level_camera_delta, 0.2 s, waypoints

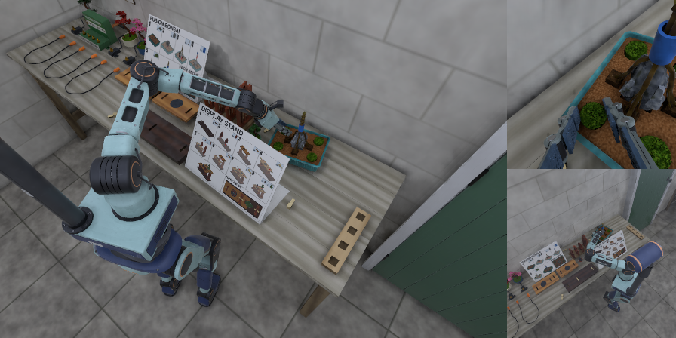R 129 947 871, 58 77 25, 39 0 -92, 41. Base. Camera 1026, -1 82 57, 100 1 0

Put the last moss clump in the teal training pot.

R500500500500500500507 B500500500
